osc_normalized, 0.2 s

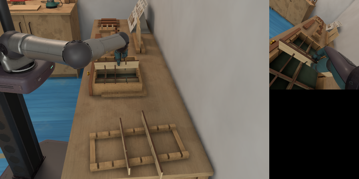R 445 332 122, -2 8 -100, -21 97 8, 1, tips 15 41 124, 24 56 125, 6 57 125, -10 41 58, -20 38 56. Base. Camera 669 -797 724, -9 82 -57, 99 13 2

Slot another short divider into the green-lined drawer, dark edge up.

[-0.002, -0.004, -0.034, 0.011, -0.002, 0.000, 1.00, 0.000, 0.000, 0.000, 0.000, 0.000, 0.000, 0.000, 0.000, 0.000, 0.000, 0.000, 0.000, 0.000, 0.000, 0.000, 0.000, 0.000, 0.000]
